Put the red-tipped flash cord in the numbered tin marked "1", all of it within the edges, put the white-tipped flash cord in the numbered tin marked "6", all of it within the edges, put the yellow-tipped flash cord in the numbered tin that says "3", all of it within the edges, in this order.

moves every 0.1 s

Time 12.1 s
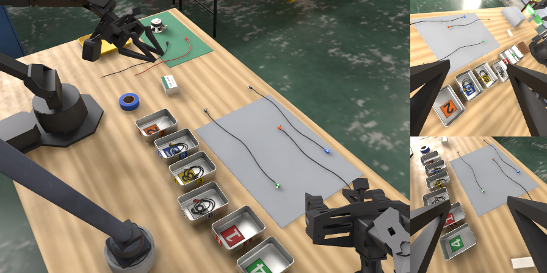C548 R549636338486559580599504515066 L472633425574560468481473406066

R500495501502500500500 L501495500500500499495
L503497497501501499500
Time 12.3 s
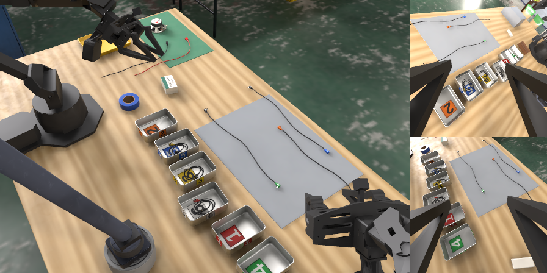C548 R549636338486559580599504515066 L472633425574560468481473406061

L505501493502503499493
R501495501 L511505484504507498500
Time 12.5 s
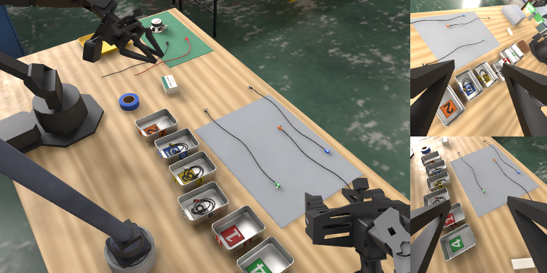C548 R549636338486558580599504515066 L472634424573560468480474406056

L516509475506512498495
L520514466509516498500
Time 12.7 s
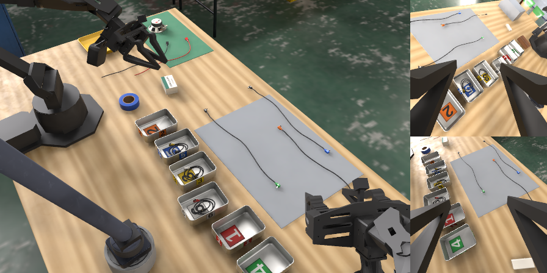C548 R549636338486558580599504515066 L475636420570562465473477406051

L522517460510519499495
L524517456510520499500
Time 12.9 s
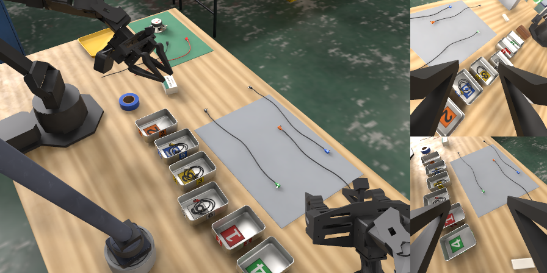C548 R549636338486558580599504515066 L478640414566564461463483409046

L525519454510520499495
L525521453510520499500
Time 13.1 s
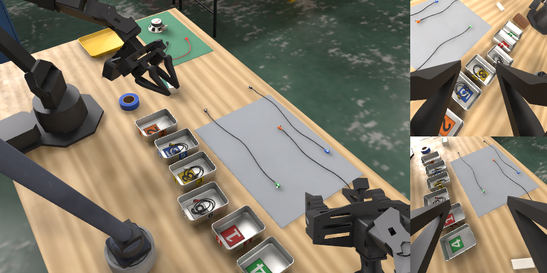C548 R549636338486558580599504515066 L481644407561567457453487413041

L525522454510520499495
L525522454510521499500
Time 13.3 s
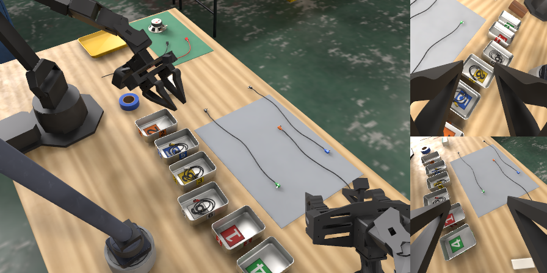C548 R549636338486558580599504515066 L484648401556570455445491417036

L526523455510520499495
L525523455510520500500
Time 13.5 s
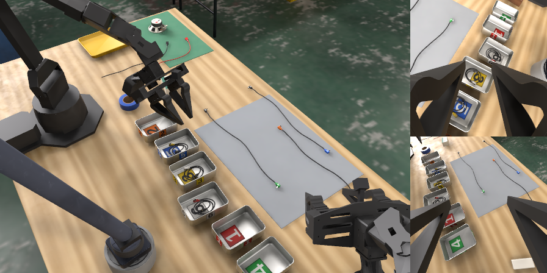C548 R549636338486558580599504515066 L488654393549574453434496425031

L524524455511521500495
L523524454511521500500
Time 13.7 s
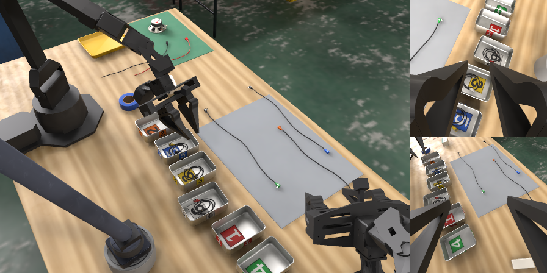C548 R549636338486558580599504515066 L491657388544576453428499431026

L522525454511521500500
L521526457510519501500
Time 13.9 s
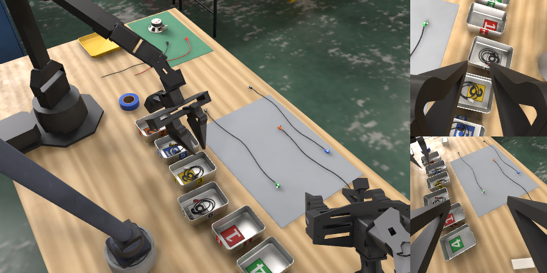C548 R549636338486558580599504515066 L494662381538580453420502440026

L520528462510516502500
L517529470510512502500
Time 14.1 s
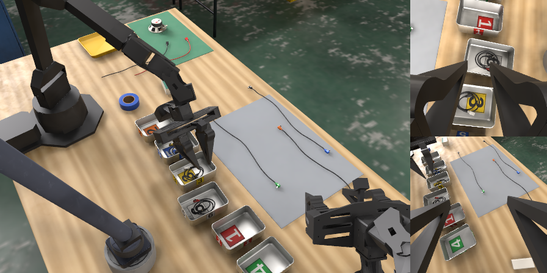C548 R549636338486558580599504515066 L497668375532583454414504448026

L514531478510507502500
L511527485508504502500
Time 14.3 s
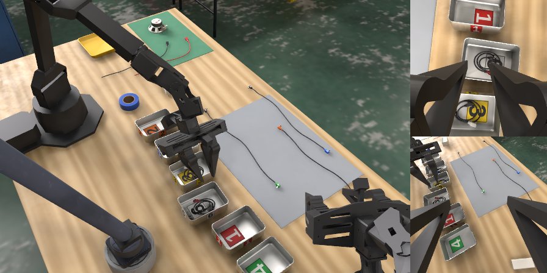C548 R549636338486558580599504515066 L499675370527587459412505453026

L509520490506502501500
L507510494
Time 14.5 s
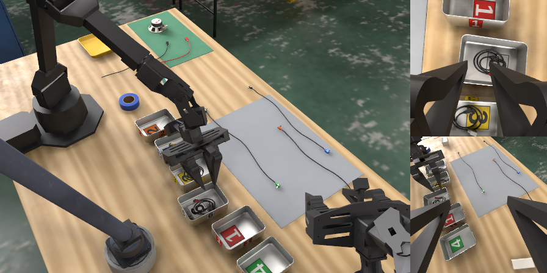C548 R549636338486558580599504515066 L500680369525589462411505454026

L506502496
hold
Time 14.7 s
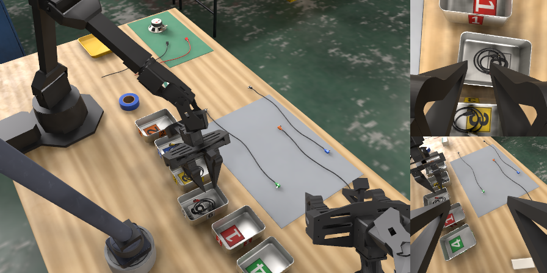C548 R549636338486558580599504515066 L500681369524590463411505455026

hold
L505494496499500498500
L505496496500500499500
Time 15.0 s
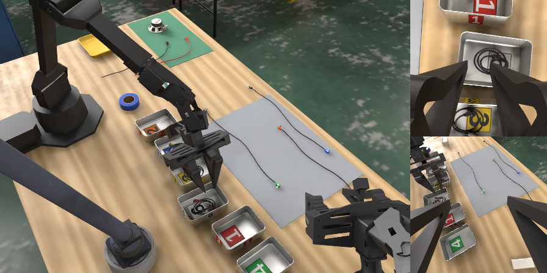C548 R549636338486558580599504515066 L500681369524590463411505455026

L505500495502500499500
L505505494504500500500
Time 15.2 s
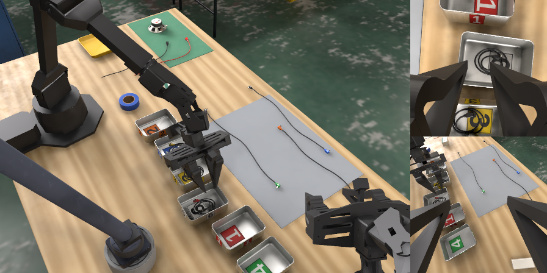C548 R549636338486558580599504515066 L500681369524590463411505455026

L505511493506501500500
L506514493508501501500
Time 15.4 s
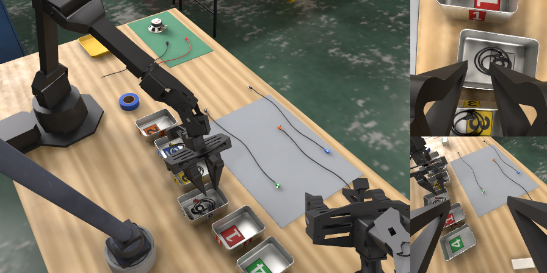C548 R549636338486558580599504515066 L501683369523591466411505454026

L507515493509501500500
L507512493507501500500
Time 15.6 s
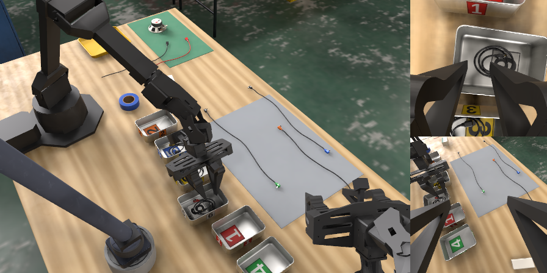C548 R549636338486558580599504515066 L501688368521593472411506455026

L506507494505501499493
L505500496
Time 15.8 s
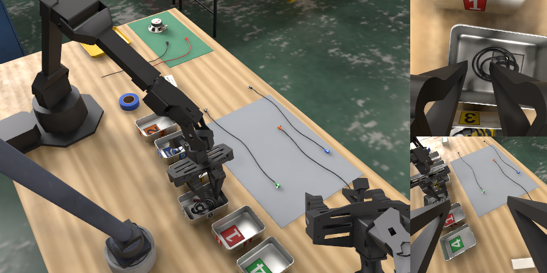C548 R549636338486558580599504515066 L501690367521595475411508456021

L505494498
L504494497500500499482
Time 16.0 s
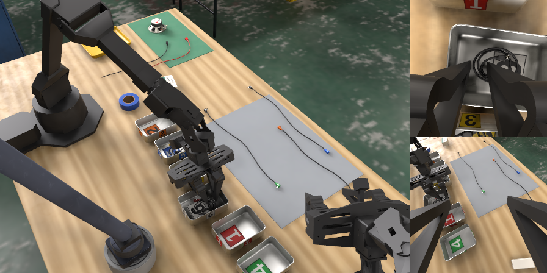C548 R549636338486558580599504515066 L502690367521595476411508456019

hold
hold
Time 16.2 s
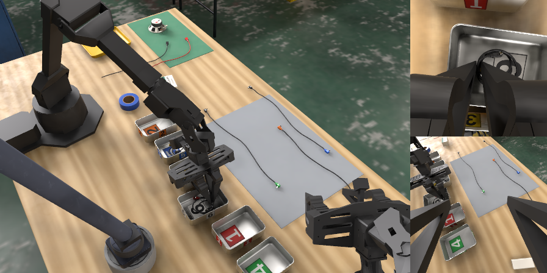C548 R549636338486558580599504515066 L502690367521595476411508456003

hold
hold
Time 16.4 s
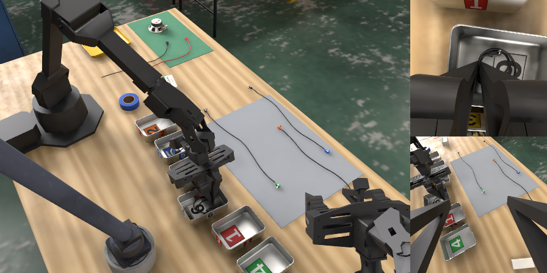C548 R549636338486558580599504515066 L502690367521595476411508456002

hold
L503494497
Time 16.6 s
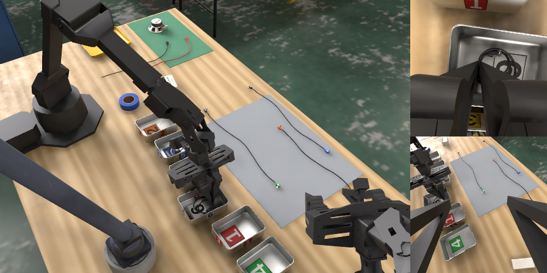C548 R549636338486558580599504515066 L502690367521595476411508456002

hold
hold
L503484497497500497500
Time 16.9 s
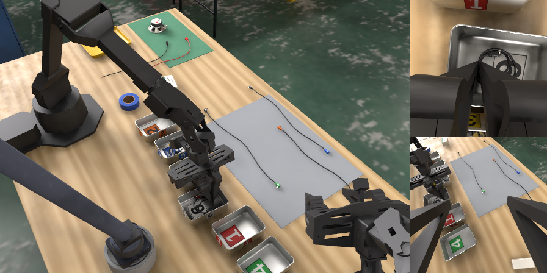C548 R549636338486558580599504515066 L502690367521595476411508456002

L502473496493500495500
L501457497489500493500
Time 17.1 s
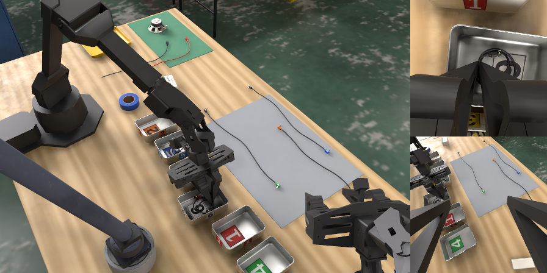C548 R549636338486558580599504515066 L502690367521595475411508456002

L502442496485500490500
L506435492483499489500
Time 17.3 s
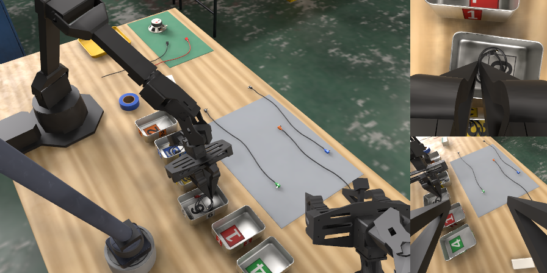C548 R549636338486558580599504515066 L501686367523593471411508456002

L510437484482498488500
L519450469483497490500
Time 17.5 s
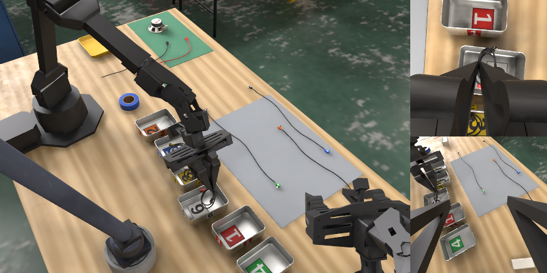C548 R549636338486558580599504515066 L502678366527589464411509455002

L527464456485496491500
L534477449488497492500
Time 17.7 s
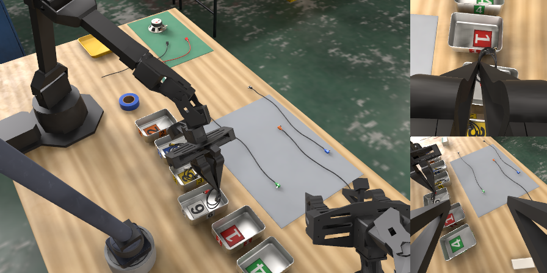C548 R549636338486558580599504515066 L506670360533583456413509452002

L534492450493498494500
L528499462
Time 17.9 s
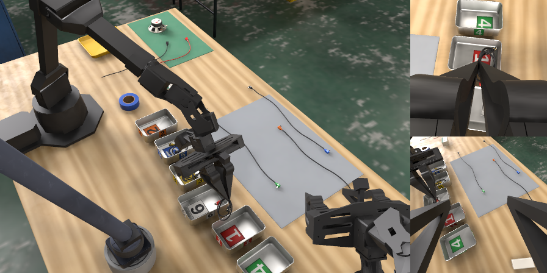C548 R549636338486558580599504515066 L510670352536581453413509451002

L520500474499499497500
L513498485500500498500
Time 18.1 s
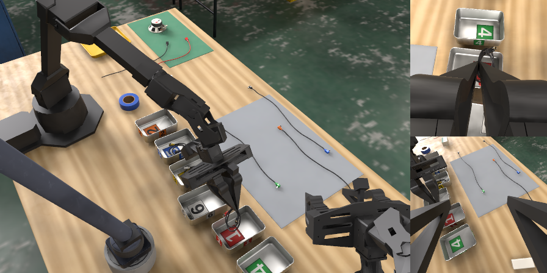C548 R549636338486558580599504515066 L514671348536580453414510450002

hold
hold
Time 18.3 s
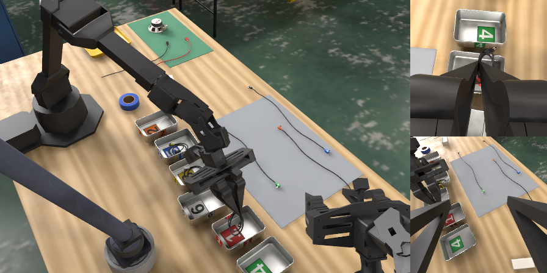C548 R549636338486558580599504515066 L515672347536581453414510450002

hold
hold
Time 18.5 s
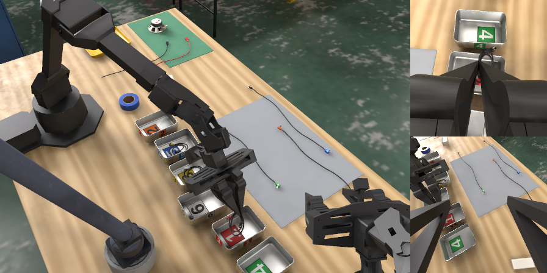C548 R549636338486558580599504515066 L515672347536581453414510450002

hold
L502496497500500499500
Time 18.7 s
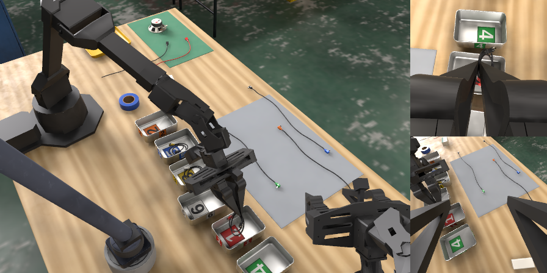C548 R549636338486558580599504515066 L515672347536581453414510450002

L503502497502500500500
L504511497504499502500
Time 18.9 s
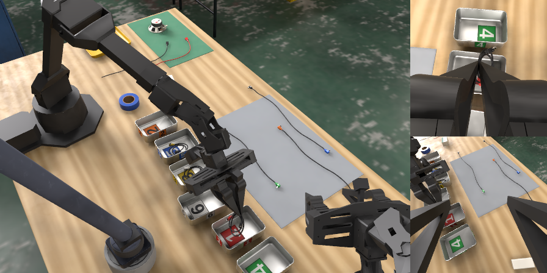C548 R549636338486558580599504515066 L515673347536581454414510450002

L506518497506499503500
L511522501508499503500
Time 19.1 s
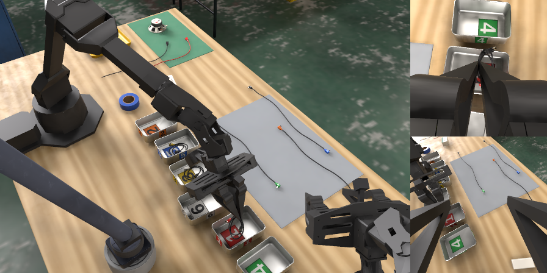C548 R549636338486558580599504515066 L515677347534584458414509450002

L515523505509499503500
L517519508508499502500
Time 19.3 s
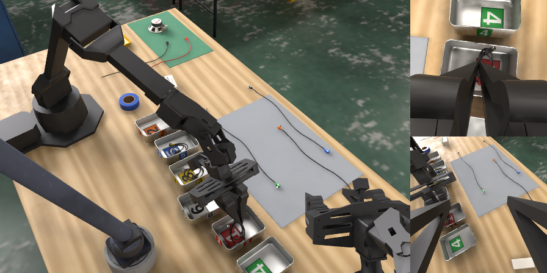C548 R549636338486558580599504515066 L516681347532586461414510450002

L518514509506498501500
L515508507504499500500
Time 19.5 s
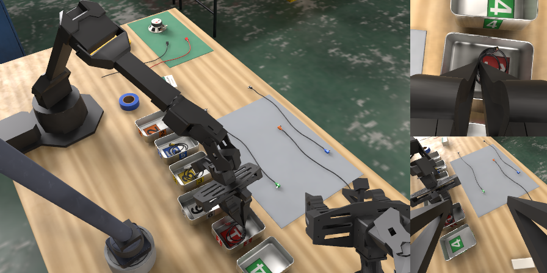C548 R549636338486558580599504515066 L518686348530589466414510450002

L512503504502499500524
hold
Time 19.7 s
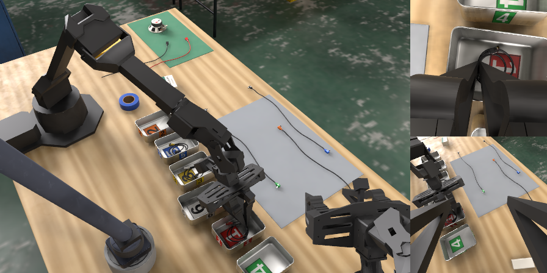C548 R549636338486558580599504515066 L520689350529590469414511450006

L506494498
hold
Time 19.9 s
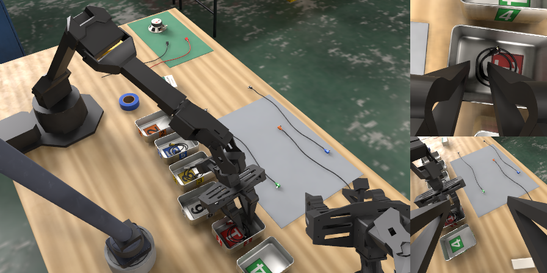C548 R549636338486558580599504515066 L520690351529591469414510450020

hold
hold
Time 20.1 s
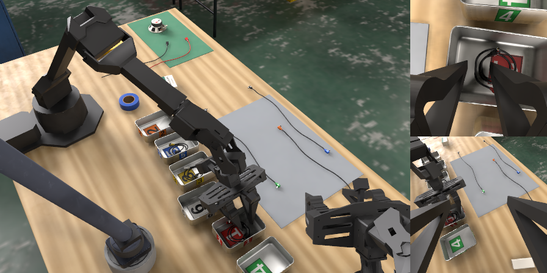C548 R549636338486558580599504515066 L520690350529591469414510450026

hold
hold
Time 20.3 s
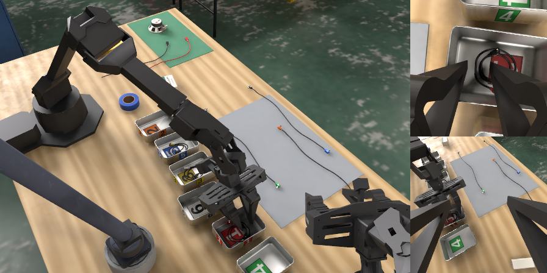C548 R549636338486558580599504515066 L520690350529591469414510450026

L504483498497500497500
L503474498495500496500
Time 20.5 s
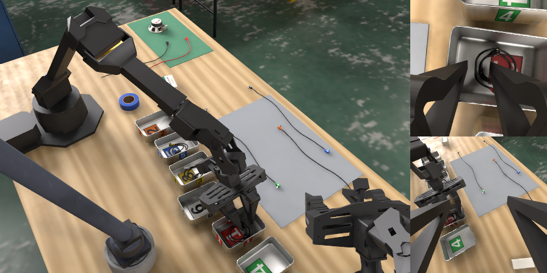C548 R549636338486558580599504515066 L520690350529591469414510450026

L502462500492500494500
L501449504490500493500
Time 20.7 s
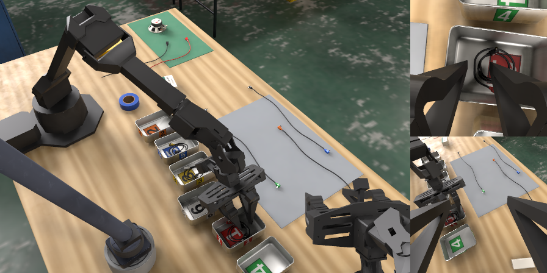C548 R549636338486558580599504515066 L520689350529590467414510450026

L498443511488501491500
L492445520488501492500
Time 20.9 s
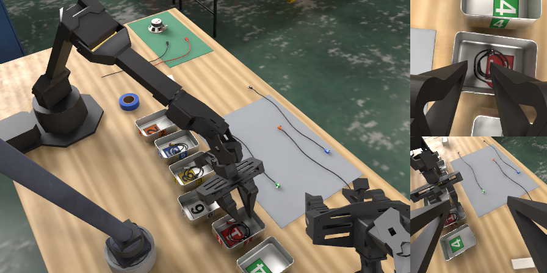C548 R549636338486558580599504515066 L519685351531588464414510450026

L483454533489500493500
L475463544491500495500
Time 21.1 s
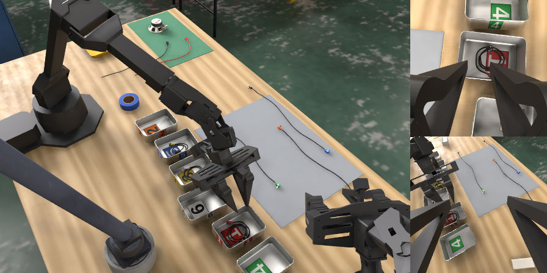C548 R549636338486558580599504515066 L516678356533585458413510452026

L470471551492500496500
L468478555
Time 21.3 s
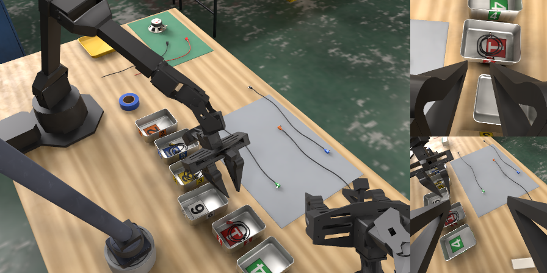C548 R549636338486558580599504515066 L511675364533583455412510453026

L466483557496499499500
L466488557499499501500
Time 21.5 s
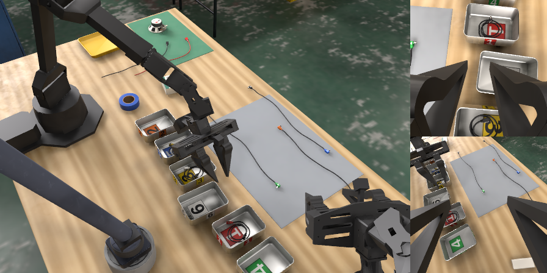C548 R549636338486558580599504515066 L505674373533582454412509453026

L467493554503499502500
L471499549506500503500
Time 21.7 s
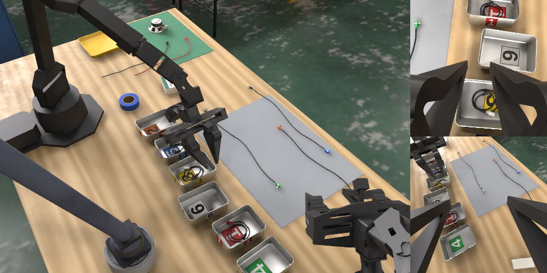C548 R549636338486558580599504515066 L500674382532584455412508453026

L478508538508500504500
L485514526508500505500
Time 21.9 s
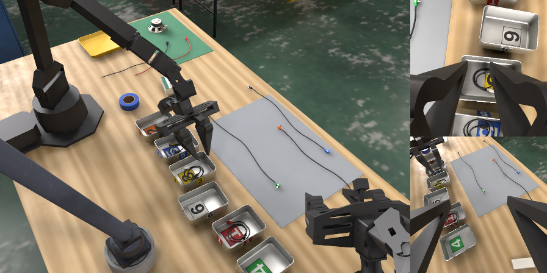C548 R549636338486558580599504515066 L495676389529586459412507453026

L495512512507499504500
L502507501505500501500
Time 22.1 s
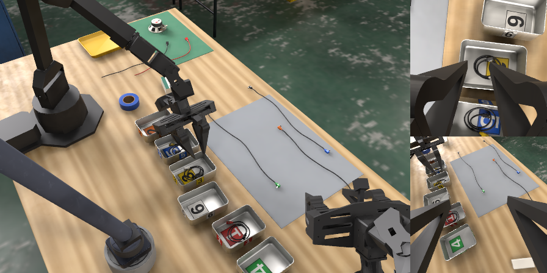C548 R549636338486558580599504515066 L494679392527589463412506452026

L504503496
hold
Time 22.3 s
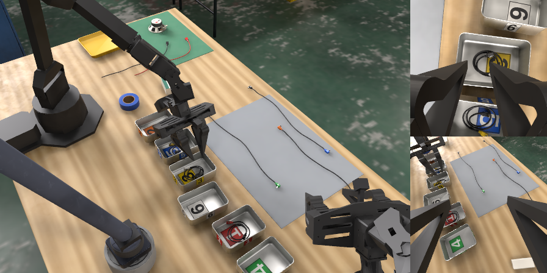C548 R549636338486558580599504515066 L493681392525590465412506453026

L507495496500500498500
hold
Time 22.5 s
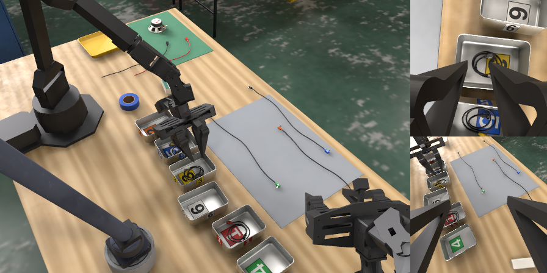C548 R549636338486558580599504515066 L493681392525590465412506453026

hold
L506497497501500498500
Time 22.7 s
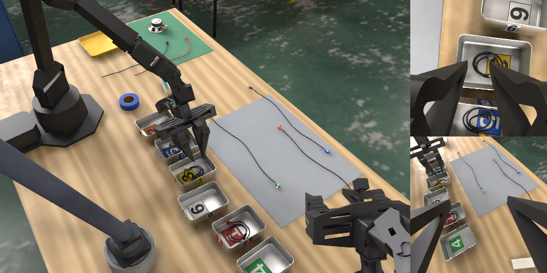C548 R549636338486558580599504515066 L493681392525590466412506453026

L507500497502500499500
L508506496504500500500
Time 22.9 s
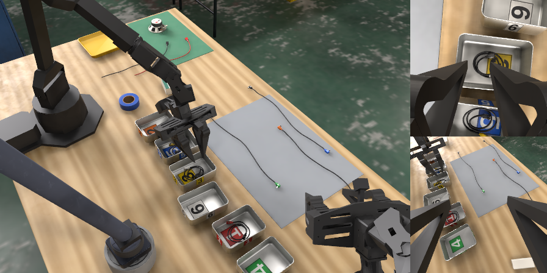C548 R549636338486558580599504515066 L494682392525591467412507453026

L509511497507500502500
L509515497509499502500
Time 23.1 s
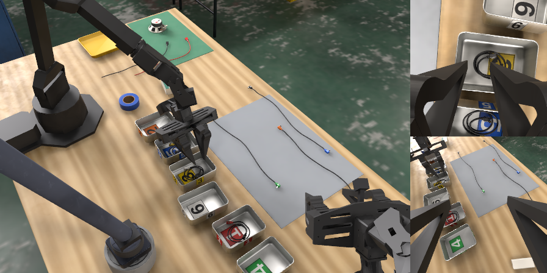C548 R549636338486558580599504515066 L494684392523592470412507452026

L508516497510500503500
L507513496508500502500
